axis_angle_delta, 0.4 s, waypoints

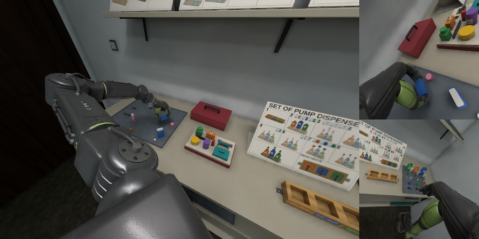R 332 -335 464, -1 0 -100, 100 0 -1, 96, tips 15 -12 123, 21 106 124, 4 106 125, -13 107 122, -28 104 102. L 296 629 102, 1 2 -100, -100 9 0, 39, tips 15 -20 124, 23 -74 125, 6 -74 125, -10 -42 56, -22 -42 51. Base. Head 58 40. Camera 65 73 590, 41 64 -65, 85 -53 0

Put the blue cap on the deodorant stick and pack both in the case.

right position: 0.0 0.0 0.0; rotation: 0.76 0.63 0.15 0.1; thumb: 0.0 0.0 0.0; index: 0.0 0.0 0.0; ring: 0.0 0.0 0.0
left position: -5.5 -5.8 0.4; rotation: -0.15 0.09 -0.98 5.1; gripper: 2.4; thumb: 0.1 -1.8 -0.4; index: -0.1 1.0 -0.2; middle: 0.0 0.9 -0.3; ring: -0.1 -0.1 -0.1; little: 0.0 0.0 0.0
base: 0.0 0.0 0.0
